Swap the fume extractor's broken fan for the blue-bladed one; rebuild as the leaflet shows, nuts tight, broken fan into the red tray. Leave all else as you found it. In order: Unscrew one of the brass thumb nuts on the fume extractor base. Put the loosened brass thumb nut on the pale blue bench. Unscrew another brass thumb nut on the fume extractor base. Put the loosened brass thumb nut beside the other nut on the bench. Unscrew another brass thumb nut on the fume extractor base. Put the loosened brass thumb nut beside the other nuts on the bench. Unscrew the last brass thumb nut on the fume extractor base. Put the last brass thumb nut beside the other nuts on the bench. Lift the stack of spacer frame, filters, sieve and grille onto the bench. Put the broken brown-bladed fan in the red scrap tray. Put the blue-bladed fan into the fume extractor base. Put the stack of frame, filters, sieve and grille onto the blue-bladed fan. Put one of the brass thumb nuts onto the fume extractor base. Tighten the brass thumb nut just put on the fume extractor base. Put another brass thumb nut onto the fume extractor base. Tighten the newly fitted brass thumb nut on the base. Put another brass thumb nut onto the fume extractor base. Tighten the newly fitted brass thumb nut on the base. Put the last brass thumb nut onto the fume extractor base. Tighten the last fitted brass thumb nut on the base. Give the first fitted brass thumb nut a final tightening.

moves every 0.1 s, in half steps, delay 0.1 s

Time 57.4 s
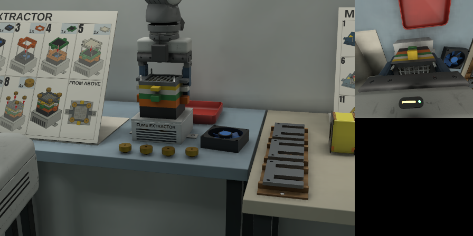C518 R494567500500600500596500474080e450442453

R500498500500500500490
R500490500500500500490
R500476500500500500490
R500462500
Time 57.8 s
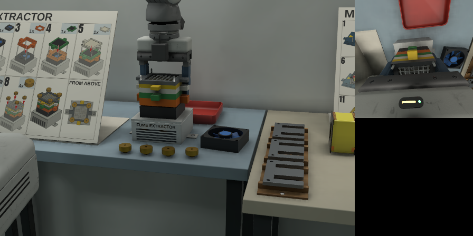C518 R494566500500600500596500474079e450442453

R498452499
R500446500
R501446498
R501452498
